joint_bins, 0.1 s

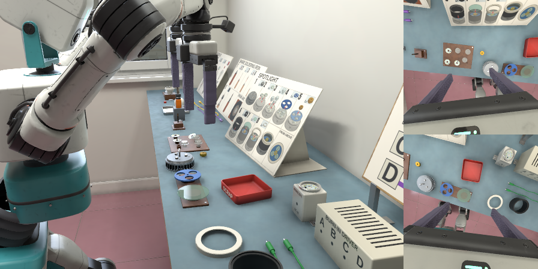R joints 144 38 -114 97 -49 98 -127, 399 -194 1036, 0 0 -100, -1 -100 0, 128. L joints 137 28 -121 75 -51 96 -139, 494 202 1026, 0 0 -100, 5 -100 0, 113. Torso joints 217. Base. Camera 103 -953 1243, 35 88 -31, 93 -38 -2

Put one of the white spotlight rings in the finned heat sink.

128 142 125 136 121 129 129 255 126 134 122 138 125 119 149 146 128 128 128 128
